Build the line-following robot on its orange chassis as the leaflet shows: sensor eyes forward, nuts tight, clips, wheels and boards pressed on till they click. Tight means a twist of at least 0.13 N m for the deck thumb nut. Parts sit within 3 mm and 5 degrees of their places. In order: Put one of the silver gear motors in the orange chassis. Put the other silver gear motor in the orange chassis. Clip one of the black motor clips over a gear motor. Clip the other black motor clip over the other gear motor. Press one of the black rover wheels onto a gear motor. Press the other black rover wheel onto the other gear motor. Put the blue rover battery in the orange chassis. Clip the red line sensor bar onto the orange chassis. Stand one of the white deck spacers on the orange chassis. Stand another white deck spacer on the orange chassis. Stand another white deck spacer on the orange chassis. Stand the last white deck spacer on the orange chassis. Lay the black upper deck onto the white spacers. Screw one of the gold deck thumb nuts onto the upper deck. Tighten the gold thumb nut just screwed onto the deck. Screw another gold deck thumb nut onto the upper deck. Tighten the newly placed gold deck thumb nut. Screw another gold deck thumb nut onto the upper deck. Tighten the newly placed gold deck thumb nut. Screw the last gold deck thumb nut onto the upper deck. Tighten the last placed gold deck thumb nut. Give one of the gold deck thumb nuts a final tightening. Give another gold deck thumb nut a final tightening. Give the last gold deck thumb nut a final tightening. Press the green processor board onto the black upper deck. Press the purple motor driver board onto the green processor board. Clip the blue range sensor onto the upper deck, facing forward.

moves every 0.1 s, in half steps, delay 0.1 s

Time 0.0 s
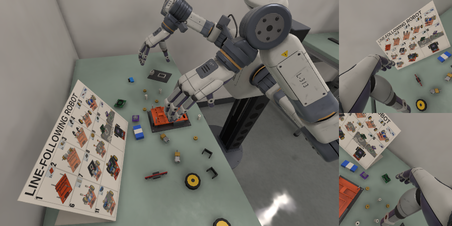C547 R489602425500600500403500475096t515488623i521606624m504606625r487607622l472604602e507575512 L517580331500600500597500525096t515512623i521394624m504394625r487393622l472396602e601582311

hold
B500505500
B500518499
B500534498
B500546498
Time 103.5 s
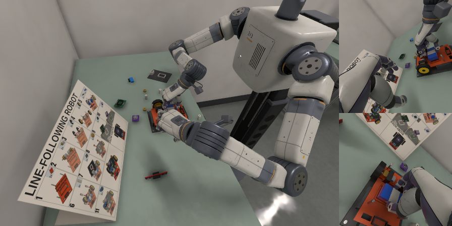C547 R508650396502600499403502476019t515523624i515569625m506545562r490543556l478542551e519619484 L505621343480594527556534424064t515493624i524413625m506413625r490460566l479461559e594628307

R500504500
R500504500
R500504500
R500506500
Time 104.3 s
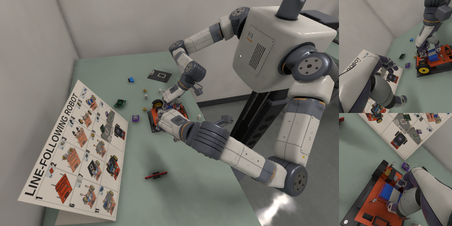C547 R508652396502600499403502475019t515523624i515568625m506545562r490543556l478542551e520620484 L505621343480594527556534424064t515493624i524413625m506413625r490460566l479461559e594628307

hold
R501504498508500501500t500515497
R502508496514500502500
hold
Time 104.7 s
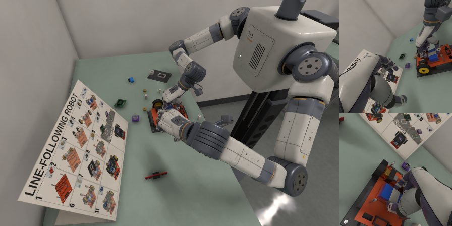C547 R508653396502600501403502475019t515523624i515569625m506545562r490543556l478542551e520620483 L505621344480594527556534424064t515493624i524413625m506413625r490460566l479461559e594628307

hold
hold
hold
Rt500508499i501493499
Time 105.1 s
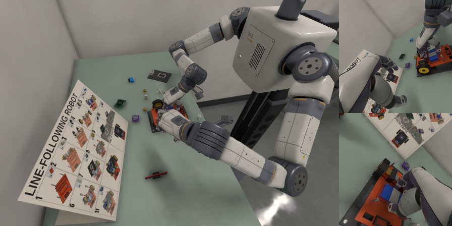C547 R509653396501600505403502475019t514523624i515569625m506545562r490543556l478542551e519620481 L505621343480594527556534424064t515493624i524413625m506413625r490460566l479461559e594628307

Rt499500500i499500500
Rt500498500i500502500
Rt500496500i500504500
Rt501494500i501506500m500499503r500499502l500499501
Rt501496500m500499506r500498505l501497503
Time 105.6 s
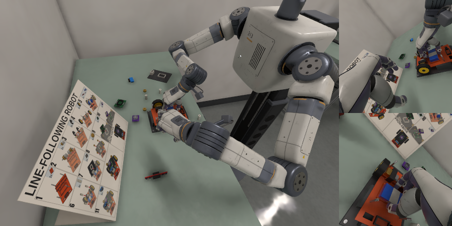C547 R509653396501600505403502475024t514520625i514572625m506545562r490543556l478542551e519620481 L505621343480594527556534424064t515493624i524413625m506413625r490460566l479461559e594628307

Rr500499504l501498505
Ri500501500m500500506r500498506
Rt500501500m500500506r500499505l500500502
R500498500m500500505r500499504l500500502
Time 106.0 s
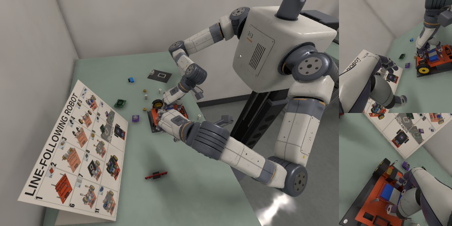C547 R509653396501600505403502475028t515517625i515576625m506544570r490541562l479539556e519620481 L505621343480594527556534424064t515493624i524413625m506413625r490460566l479461559e594628307

Rm500500503
Rr500500502l500500502
R500486500
R500460500l501500502e487478494
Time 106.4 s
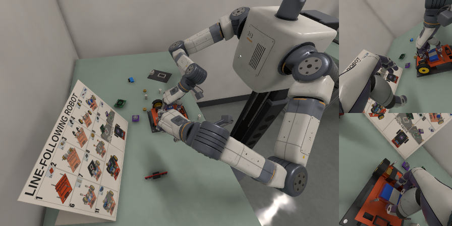C547 R509653396501600505403503475028t515517625i515576625m506544574r490540566l478539558e519620481 L505621343480594527556534424064t515493624i524413625m506413625r490460566l479461559e594628307

R500438500
R500428500
R500442500
R500470500
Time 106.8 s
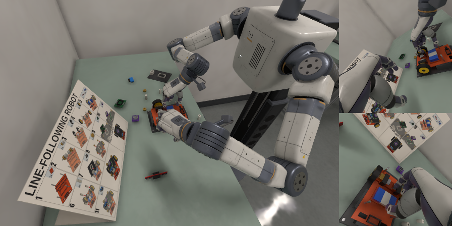C547 R509640396501600505403502475028t515517625i515576625m506544574r490540566l479539559e517615479 L505621343480594527556534424064t515493624i524413625m506413625r490460566l479461559e594628307

hold
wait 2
Rt500499500i500502500
Rt500493501i500509501
Rt500482501i500519501
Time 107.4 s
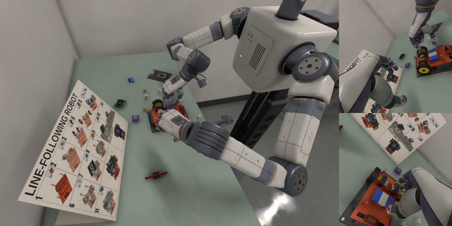C547 R509638396501600505403502475028t515517625i515576625m506544574r490540566l479539559e516613478 L505621343480594527556534424064t515493624i524413625m506413625r490460566l479461559e594628307

Rt500475499i500524499
Rt500478497i500520497
hold
hold
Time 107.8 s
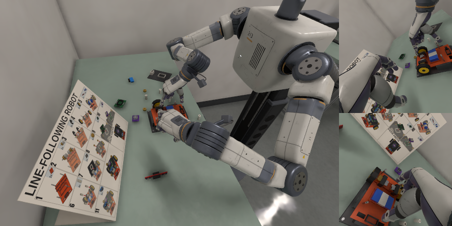C547 R509638396501600505403502475064t515494625i515602625m506544574r490540566l479539559e516613478 L505621343480594527556534424064t515493624i524413625m506413625r490460566l479461559e594628307

hold
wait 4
Lt500500501i499499501m500501500
Lt500504501i497494501m499511498
Lt500511501i494488501m499533480
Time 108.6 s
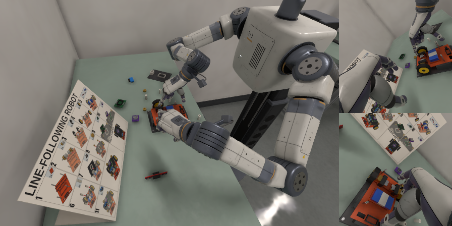C547 R509638396501600505403502475072t515488623i515606624m506544574r490540566l479539559e516613478 L505621343480594527556534424065t515493624i524412626m506414625r490460566l479461559e594628307

Lt500516499i493485498m500539461
Lt500515498i494488497m501528458
hold
Lm501503490
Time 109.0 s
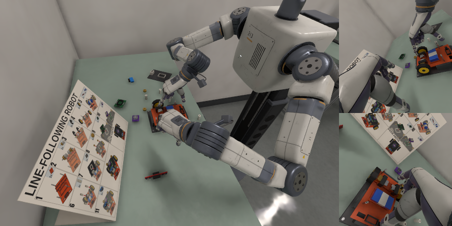C547 R509638396501600505403502475072t515488623i515606624m506544574r490540566l479539559e516613478 L505621343480594527556534424068t515510624i516398625m506455583r490460566l479461559e594628307

Lm500501494
hold
hold
hold
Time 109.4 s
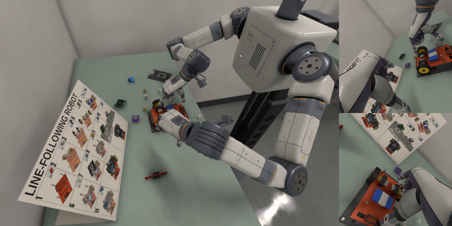C547 R509638396501600505403502475072t515488623i515606624m506544574r490540566l479539559e516613478 L505621343480594527556534424070t515512623i515397625m506457575r490460566l479461559e594628307

hold
R495494478498500499500t500510502i500494502 L498480486
R489494451492500499500t500516500i500488502 L495458467
R483506416484500497500t500516497i500488501e494484454 L491442437
R478524392476500496500t500512492i500489497e496486450 L488436414
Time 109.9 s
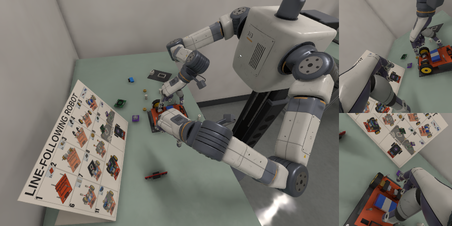C547 R507638389502600501403502475055t515500624i515596626m506544574r490540566l479539559e516613475 L505615339480594527556534424070t515512623i515397625m506457575r490460566l479461559e592626305

R473532379468500492500t501512485i500490491e508506447 L484430399
R470538375462500492500t501511486i501487483e522528446 L484430399
R470538375458500492500t501510490i501489485e527534449 L487438411
R471538373458500492500t500504496i501491491e531532446 L491448426
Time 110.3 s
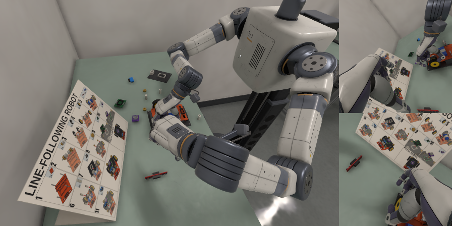C547 R502644363508598479403502474031t516516609i516580613m506544574r490540566l479539559e517614463 L502601319480594528556534424070t515513623i515397625m506457575r490460566l479461559e586614300

R473538374458500492500t500505499i499502503r500500499e529522441 L495470456
R473540374459500493500t501506499i500499502m500500498r500500498l500500499e517492437
R474540386468500494500t500501500i501497498m500500501r500500499l500500501e508468433 L499500497
R477538400474500495500t500502499i502492495m500500499r500500499l500500499e510460428
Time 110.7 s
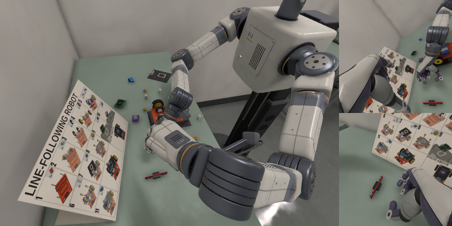C547 R497652336514588454404501473023t517523606i516577611m506544573r490540565l479539559e522616450 L501596311480594528556534424070t515513623i515397625m506457575r490460566l479461559e582607298

R483542429481502498500t500503499i501491496m500500497r500500497l500500497e515474441
R490540458489502500500t500498500i500501500m500500501r500500501l500500501e518494460
R496526485l500500502 L501500503
Rr500500502l500500502
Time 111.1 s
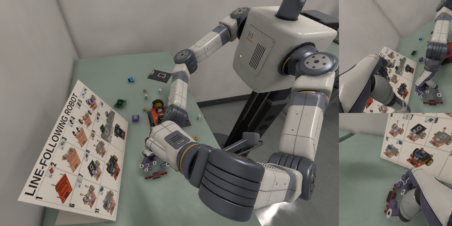C547 R494660323516582445404500473019t517523606i517570607m506544573r490540564l478539558e525611438 L501596311480594527556534424070t515513623i515397625m506457575r490460566l479461559e582607298

Rr500500501
hold
hold
R500516496
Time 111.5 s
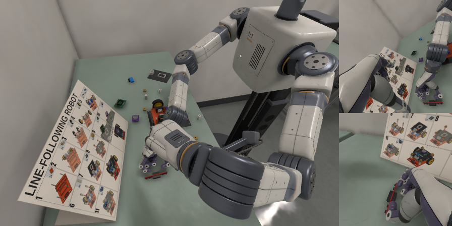C547 R494661323515582445404500474023t517520606i517573607m506544575r490540566l478539560e526612438 L501596311480594527556534424070t515513623i515397625m506457575r490460566l479461559e582607298

R501530494500498500500
R500536496
R501530498
R500518500
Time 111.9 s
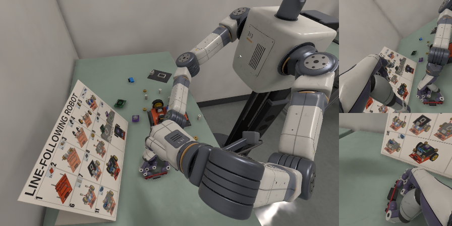C547 R494666322516582445404500473023t517520606i517573607m506544575r490540566l478539560e528613436 L501596311480594527556534424070t515513623i515397625m506457575r490460566l479461559e582607298

hold
hold
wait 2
Rt500505500i500495500
hold
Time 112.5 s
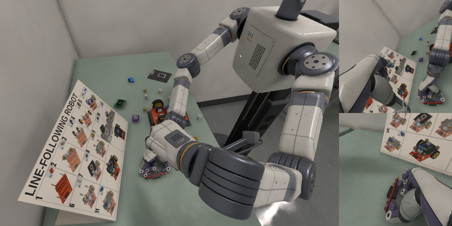C547 R494668322516582445404500473023t517520606i517573607m506544575r490540566l478539560e529614435 L501596311480594527556534424070t515513623i515397625m506457575r490460566l479461559e582607298

Ri500495500
Rt501502500i501495500
Rt501502500i501495500
Ri501495500
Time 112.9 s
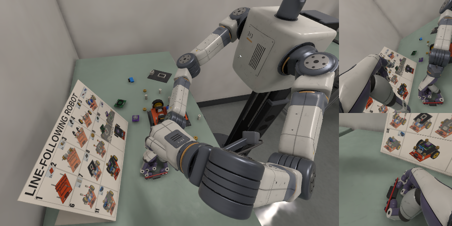C547 R494668322516582445404500473015t517525606i517567607m506544575r490540566l478539560e529614435 L501596311480594527556534424070t515513623i515397625m506457575r490460566l479461559e582607298

Rt500503500i500495500
Rt500500499i500499499m500500499
Rt500504498i500497498m500500497r500500498l501500498
Rt500507497i501494496r500500497
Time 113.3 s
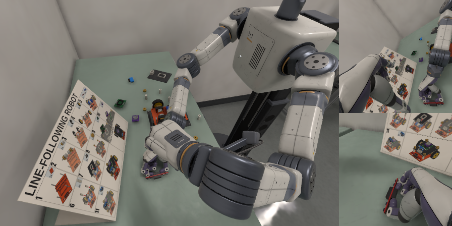C547 R494668322516582445404500473013t517526606i518564608m506544574r490540566l478539560e529614435 L501596311480594527556534424070t515513623i515397625m506457575r490460566l479461559e582607298

Ri501494497m500500497l501501497
Rt500507498i501491497m500500497r500500497
Rm500500497r500500497l501500498
Rm500500497r500500497l500500498
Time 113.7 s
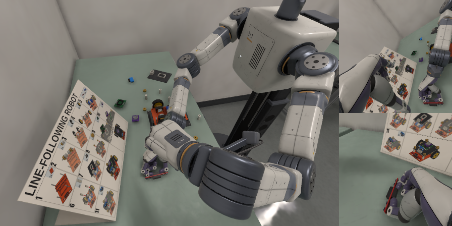C547 R494668322516582445404500473012t517528606i518565607m506544570r490540563l479540557e529614435 L501596311480594527556534424070t515513623i515397625m506457575r490460566l479461559e582607298

Ri502491496m500500497r500500497l500500498
R501498503 L499502502t501495502i500505501
R506484511500498504500m500500497r500501497l500501498 L503506519
R512464527501492513500 L506514540t500496501i500504500
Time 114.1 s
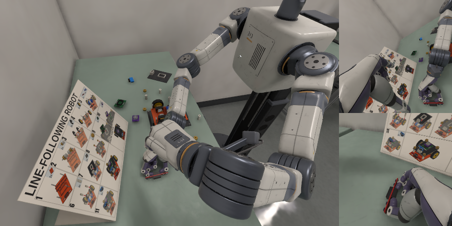C547 R494668322516582445404500473011t517528607i518564608m506544567r490540560l479540554e529614436 L501596311480594527556534424069t515512623i515399625m506457575r490460566l479461559e582607298

R522452558505482528500m500500497l500501498e455492581 L510540566t500494501i500499499
R533448589506472544500m500501498r499501498l500501498e445486609 L512566586i500497498
R541448604512462558500e447476619 L513582598i500496498
R545450605517456565500e454466613 L513582598t500499499
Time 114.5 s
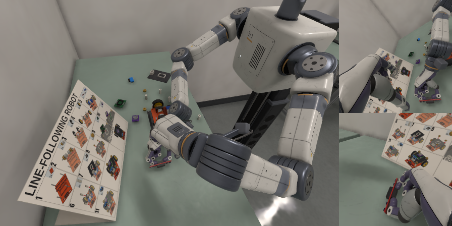C547 R498659333505585448409483462011t517528607i518565608m506544563r490541557l478541552e520613451 L503604323480594527556534424057t515505625i515407627m506457575r490460566l479461559e587615301

R543454600524454565500r500502499e461450598 L513574584t500500499
R543458596526452564500e465436587 L511562568t500498499i500491498
R541458590531450564500e468418576 L506536540t500496500
R539460590536452562500e473408567 L503514517t500495500
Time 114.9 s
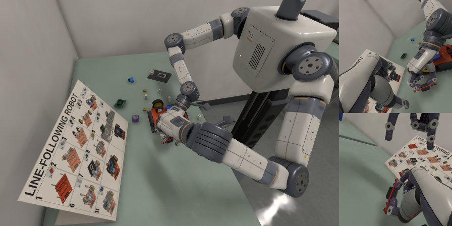C547 R506649355479589459441455433012t517528607i518565608m506545563r490543556l478542551e512604472 L505619341479594527556534424056t515502624i515405627m506457575r490460566l479461559e593627306

R538460591540454562500e477394556 Lt500495500
R540460592544454559500e485380544 Lt500495500
R541456599549456557500e494366539 Lt500495500e500500500
R541460604551460553500e504362530 Lt500495500
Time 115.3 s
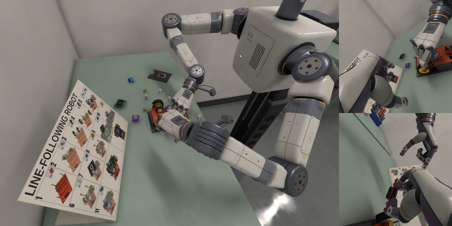C547 R513640374452582470488460409012t517528607i518565608m506545563r490543556l478542551e507583484 L505621343480594527556534424053t516496624i515399625m506457575r490460566l479461559e594628307

R542482606551464549500 Lt500496500
R537514600546472540500 Lt500496500
R523552567531482525500 Lt499496500
R507578527515492511500
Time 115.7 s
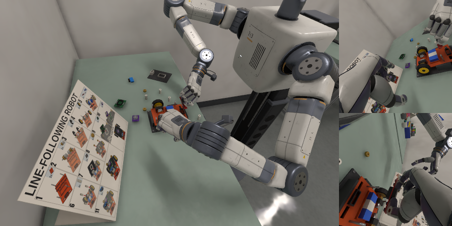C547 R521636396431570481521494402012t517528607i518565608m506545563r490543556l478542551e509562490 L506621343479594527556534424048t516491624i515399625m506457575r490460566l479461559e594628307

R501580507 Lt500497500
R500558500e496564505 Lt500497500
R500530500e500540509
Re501518507 Lt500502500
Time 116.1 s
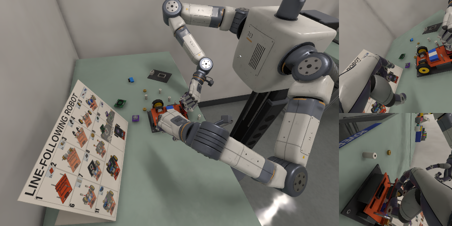C547 R522650400428568483525501403012t517528607i518565608m506545563r490543556l478542551e508574490 L505621343480594527556534424044t515487624i515399625m506457575r490460566l479461559e594628307

Lt501492499i500510502m500500499r500500499l500500499
R500502500 Lt500498500i500503500r500500501l500501500
Lt500498500i500501499
Lt499499500r500500501l500500501
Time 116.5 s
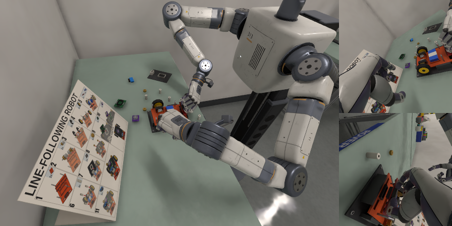C547 R522651400428568483525501403012t517528607i518565608m506545563r490543556l478542551e508576490 L505621343480594527556534424035t516483624i516408627m506457574r490460565l479461559e594628307

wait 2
Lt500498500
Li499491498
Lt500498500
hold
Li500496499
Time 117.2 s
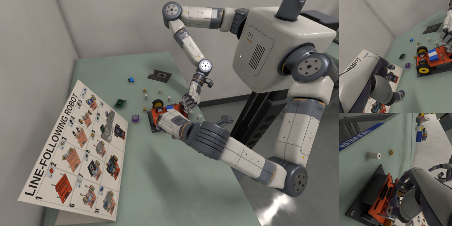C547 R522651400428568483525501403012t517528607i518565608m506545563r490543556l478542551e508577490 L505621343480594527556534424036t515481624i515402626m506457574r490460566l479461560e594628307

Lt500499500
Lt501492499i501510502r500500499l500500499
Lt502476494i501529504m500500497r500500497l501500497
Lt500500501i500503500m500500501r499500500l501500500
R500500500502500496500 Lt500504502i500494498m500500501r500500501l500500501
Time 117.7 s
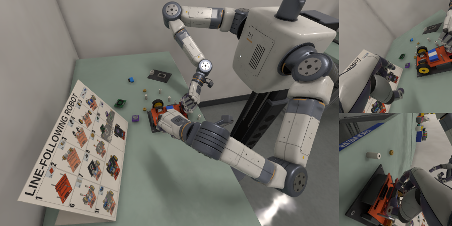C547 R522651400428568483525501403012t517528607i518565608m506545563r490543556l478542551e508577490 L505621343480594527556534424022t516471623i515411628m506457573r490460565l479461559e594628307

R497500501500500491500 Lt499507503i500486497
R497502503500500491500 Li500491497
R498504504 Lt500496500
R500506500 Lt500495500
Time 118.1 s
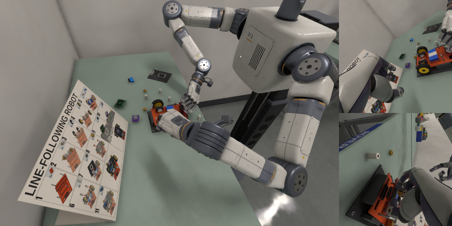C547 R521652400431571483525500403012t517528607i518565608m506545563r490543556l478542551e508576492 L505621343480594527556534424026t515473625i515408627m506457574r490460566l478461560e594628307

R500506500 Li500494498
R500506500 Lt500497500i500491498
R500506500 Lt500497500
R500506500 Lt500497500
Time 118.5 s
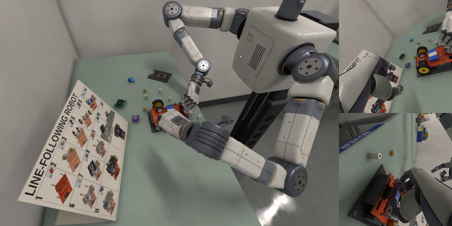C547 R521653400432571483525500403012t517528607i518565608m506545563r490543556l478542551e508576492 L505621343480594527556534424023t515469625i515405627m506457574r490460566l478461560e594628307

R500506500 Lt500497500
Lt500497500
Lt500497500
Lt500497500
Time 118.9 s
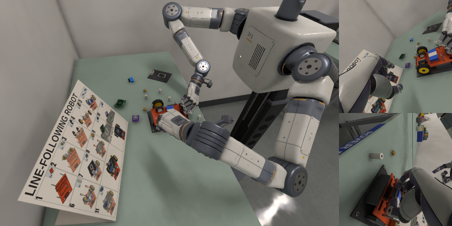C547 R521654400432571483525500403012t517528607i518565608m506545563r490543556l478542551e508577492 L505621343480594527556534424022t515465625i515399625m506457574r490460566l478461560e594628307

Lt500497500
R500500500 Lt500497500
Lt500497500
Lt500496500
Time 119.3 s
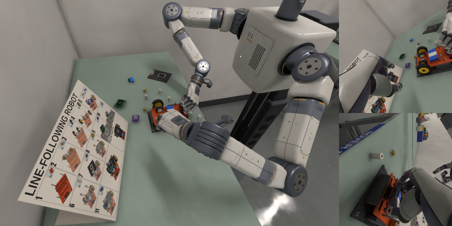C547 R521654400432571483525500403012t517528607i518565608m506545563r490543556l478542551e508577492 L505621343480594527556534424019t516462625i515399625m506457574r490460566l478461560e594628307

Lt500496499i500501500
Lt501481492i500519503m500500498r500500498l501500498
Lt499498500i499503500m500499500r499500500l501500500
Li500496498m500500501
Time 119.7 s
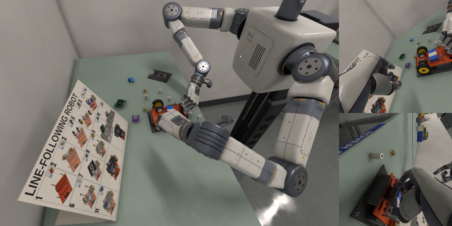C547 R521654400432571483525500403012t517528607i518565608m506545563r490543556l478542551e508577492 L505621343480594527556534424007t516454623i515406627m506457574r490460566l479461559e594628307

Lr500500501l500500501
Li500493498
Li500495498
hold
Lt502489495i500505501m500500499r500500499l500500499
Lt504474486i501524501m500500497r500500497l500500497
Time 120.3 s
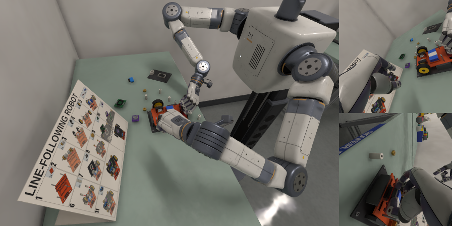C547 R521654400432571483525500403012t517528607i518565608m506545563r490543556l478542551e508577492 L505621343480594527556534424009t515456625i515407627m506457575r490460566l479461560e594628307

Lt506464476i503541497l501500497
Rt501506498 L498502504t504477484i502531496m500500497r500500497
L496510524497498497500t500493496i501521492m500500497r500500497l501499497
L490520552494496495500t499500501i501516492m500500497r500500497
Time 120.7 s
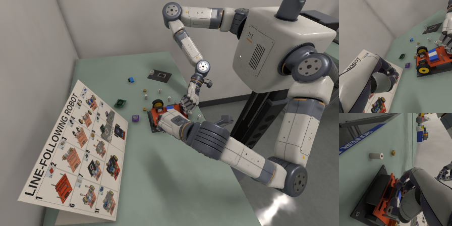C547 R521654400432571483525500403012t518528607i518564608m506545563r490543556l478542551e508577492 L505621344480594527556534424000t518436614i517430628m506456572r490460563l479461557e594628307

L484538585487494490500t498508504i500506496m500500497r500500497l500500498
L481552607481492483500t498515506i500496499m500500497r500500497l500500498e457516542
L479562622478488479500t497521508i499500501m500501504r500500506l500501505e442516555
L477564625476486480500i499501501e436516561
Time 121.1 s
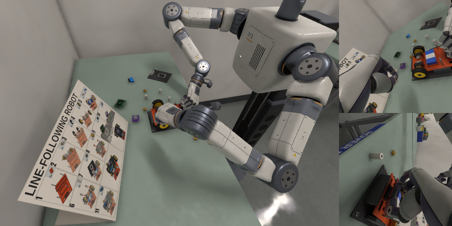C547 R521654400432571483525500403012t518528607i518564608m506545563r490543556l478542551e508577492 L503628359486597519561523424000t518442617i516432625m506455569r490460560l479460554e588631312

L480562614477488483500m500501505e439514563
L483558597482490487500i500507500
L490556568488494492500t500501501i500506500
L494552539t500500501i500507500
